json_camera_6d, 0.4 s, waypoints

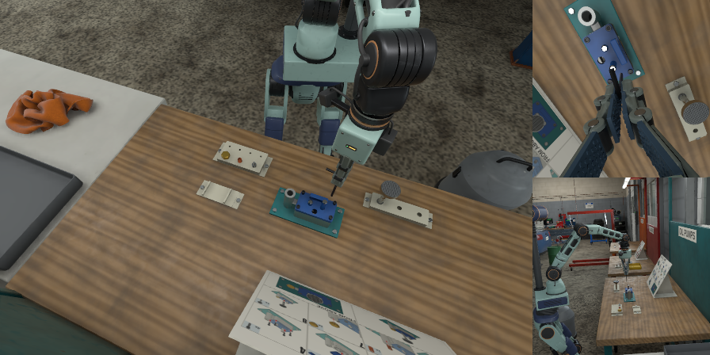R 160 -2 565, -1 52 85, 54 -71 44, 4. Base. Camera 681, 1 -52 -85
{"arm": {"position": [0.160, -0.002, 0.565], "rotation": [-0.839, -0.466, 0.281, 0.544, -0.714, 0.441], "gripper": 0.004}, "base": [0.000, 0.000, 0.000]}

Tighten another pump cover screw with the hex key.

{"arm": {"position": [0.176, -0.001, 0.570], "rotation": [-0.948, 0.270, -0.169, -0.319, -0.810, 0.492], "gripper": 0.000}, "base": [0.000, 0.000, 0.000]}
